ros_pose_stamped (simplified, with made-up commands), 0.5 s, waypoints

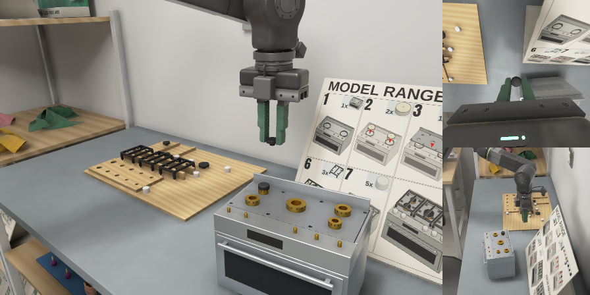R 565 -420 180, 0 1 -100, -5 -100 -1, 21. Base. Camera 5 -650 393, 80 49 -36, 51 -86 -4
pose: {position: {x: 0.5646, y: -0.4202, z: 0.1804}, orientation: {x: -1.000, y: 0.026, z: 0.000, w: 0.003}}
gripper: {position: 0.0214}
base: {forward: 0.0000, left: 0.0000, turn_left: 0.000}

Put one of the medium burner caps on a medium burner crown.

pose: {position: {x: 0.4729, y: -0.5336, z: 0.1794}, orientation: {x: -1.000, y: 0.026, z: 0.001, w: 0.001}}
gripper: {position: 0.0116}
base: {forward: -0.0001, left: 0.0000, turn_left: 0.000}
